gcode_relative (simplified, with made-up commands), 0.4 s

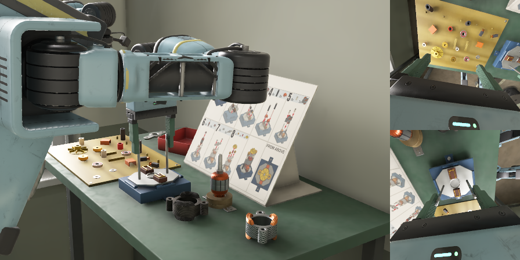R 393 -35 108, 0 -2 -100, -100 10 0, 82. L 423 251 185, 1 0 -100, -13 -99 0, 110. Base. Camera -297 -1055 500, 60 75 -28, 78 -63 0

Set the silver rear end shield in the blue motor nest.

T1 G91 G1 X-0.3 Y-0.5 Z-8.6 A0.0 B0.0 C0.0 S72.0
